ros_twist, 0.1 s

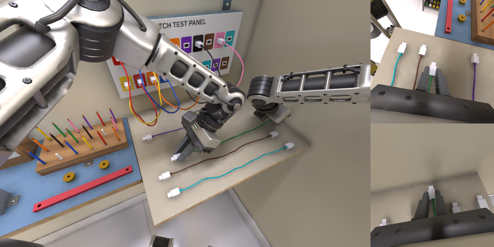R 550 -251 31, 37 -55 -75, -83 -56 1, 15. L 345 62 31, -33 52 -79, 84 54 0, 15. Base. Head 9 46. Camera 120 12 396, 69 11 -71, 15 -99 0

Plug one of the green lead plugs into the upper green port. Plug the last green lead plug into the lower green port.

right_twist: {linear: {x: -0.043, y: -0.001, z: 0.127}, angular: {x: 0.02, y: 0.01, z: 0.46}}
right_gripper: {position: 0.000}
left_twist: {linear: {x: -0.026, y: -0.024, z: 0.133}, angular: {x: -0.01, y: -0.01, z: -0.40}}
left_gripper: {position: 0.000}
cmd_vel: {linear: {x: 0.000, y: 0.000}, angular: {z: 0.00}}
head: {pan: 0.00, tilt: 0.00}
